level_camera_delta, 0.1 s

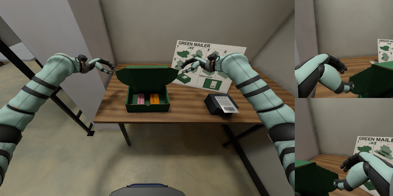R 196 282 474, -76 64 11, 6 -11 99, 31, tips 13 18 104, 18 61 105, 3 62 105. L -194 285 469, 76 63 13, 8 10 -99, 33, tips 12 -17 104, 17 -62 105, 4 -62 105. Base. Head 0 34. Camera 1278, 0 74 68, 100 0 0

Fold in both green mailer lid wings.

R496503501500500500499t500502500i500498500m500498500 L504503501500500500499t500497500i500502500m500502500 B500500500
